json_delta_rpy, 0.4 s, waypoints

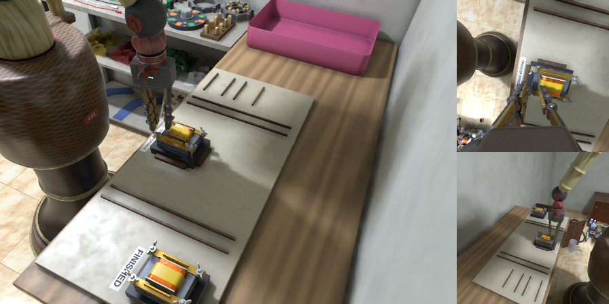R 463 -6 111, 0 1 -100, 97 26 0, 24. Base. Camera 875 -547 692, -26 64 -72, 91 41 4

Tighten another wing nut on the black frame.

{"arm": {"position": {"x": -0.6, "y": -17.9, "z": 0.0}, "rotation": {"roll": -0.6, "pitch": -0.1, "yaw": 46.2}}, "base": {"forward": -0.4, "left": 0.0, "turn_left": 0.1}}
